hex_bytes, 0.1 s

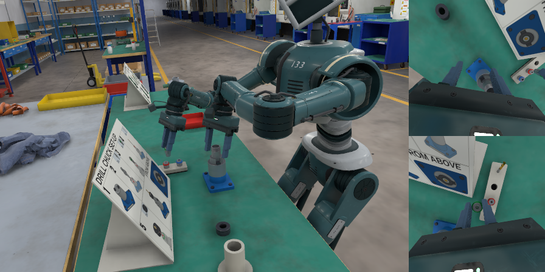R -172 478 1064, -29 94 -20, -59 -1 80, 24. L 7 440 919, -20 97 -12, -73 -6 68, 63. Base. Camera 1406, -3 39 92, 100 7 0

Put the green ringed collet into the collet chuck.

7A972975780D800806FF889D77388784B7B26676E7800800800
